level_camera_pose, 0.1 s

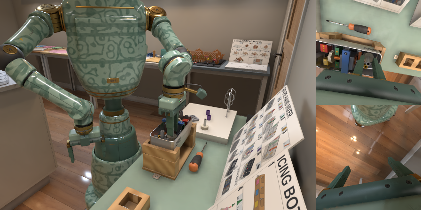R -281 509 679, 0 100 0, 96 0 29, 110. L 49 330 583, 0 100 -1, -45 0 -89, 24. Base. Camera 1283, 0 38 92, 100 0 0
R430627420500600500596500529110 L512582396500600499455500411024 B500500500

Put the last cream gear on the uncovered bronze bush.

L512580396500600499455499411024
